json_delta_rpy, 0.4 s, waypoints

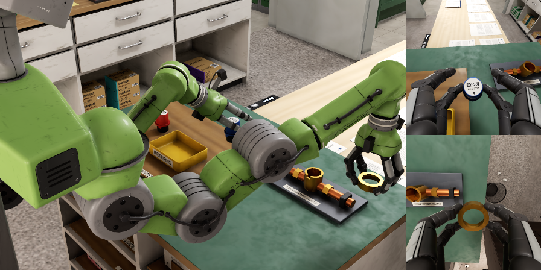R 652 -381 994, 0 0 -100, 0 -100 0, 37, tips 18 -27 146, 18 26 146, -18 26 146, -18 -26 146. L 628 12 1013, 75 -14 -65, -18 -98 0, 65, tips 18 40 147, 18 -41 147, -18 -24 150, -18 24 151. Base. Camera -314 -815 1727, 60 61 -52, 71 -71 -1

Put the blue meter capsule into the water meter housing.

{"right": {"position": {"x": -0.2, "y": 0.1, "z": 0.4}, "grip": 0.18, "thumb": {"thumb_x": -1.5, "thumb_y": 21.0, "thumb_z": -8.0}, "index": {"index_x": 6.0, "index_y": -30.0, "index_z": -12.0}, "middle": {"middle_x": 6.0, "middle_y": -29.1, "middle_z": -12.0}, "ring": {"ring_x": 6.0, "ring_y": 30.0, "ring_z": -12.0}}, "left": {"position": {"x": 37.5, "y": -143.6, "z": 0.6}, "rotation": {"roll": -0.2, "pitch": -0.2, "yaw": -0.2}, "thumb": {"thumb_x": 0.0, "thumb_y": -0.1, "thumb_z": 0.0}, "index": {"index_x": 0.0, "index_y": 0.3, "index_z": 0.0}, "middle": {"middle_x": 0.0, "middle_y": 15.7, "middle_z": -3.9}, "ring": {"ring_x": 0.0, "ring_y": -16.2, "ring_z": -3.9}}, "base": {"forward": -0.1, "left": 0.0, "turn_left": 0.0}}
